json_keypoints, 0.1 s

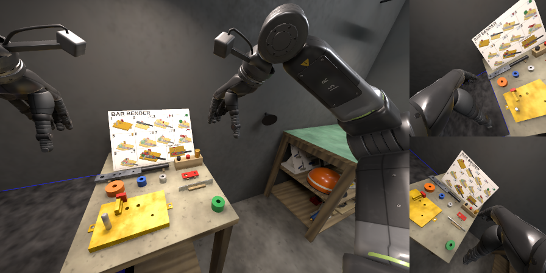R 424 -272 339, 0 0 -100, 100 0 0, 96, tips 15 -12 123, 21 106 124, 4 106 125, -13 107 122, -28 104 102. L 535 94 326, 0 0 -100, -100 0 0, 96, tips 15 12 123, 21 -106 124, 4 -106 125, -13 -107 122, -28 -104 102. Base. Head -30 18. Camera 141 -46 467, 78 -47 -42, -49 -87 6
{"right": {"points": [424.6, -272.2, 458.6, 366.4, -272.0, 338.8, 482.4, -272.0, 338.5], "thumb": [14.9, -12.0, 123.1], "index": [21.1, 105.6, 124.2], "middle": [3.9, 106.3, 125.3], "ring": [-12.6, 106.7, 121.6], "little": [-28.1, 104.3, 102.2]}, "left": {"points": [535.7, 94.2, 446.4, 477.3, 94.2, 326.6, 593.3, 94.3, 326.2], "thumb": [15.1, 12.0, 123.1], "index": [21.1, -105.7, 124.2], "middle": [4.0, -106.2, 125.3], "ring": [-12.5, -106.9, 121.5], "little": [-28.1, -104.4, 102.2]}, "base": [0.0, 0.0, 0.000], "head": [-0.516, 0.320]}

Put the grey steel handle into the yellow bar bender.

{"right": {"points": [425.1, -271.3, 458.8, 366.8, -271.0, 338.9, 482.8, -271.1, 338.7]}, "left": {"points": [536.0, 95.2, 446.3, 477.7, 95.1, 326.5, 593.7, 95.3, 326.2]}, "base": [22.2, 46.1, -0.054]}
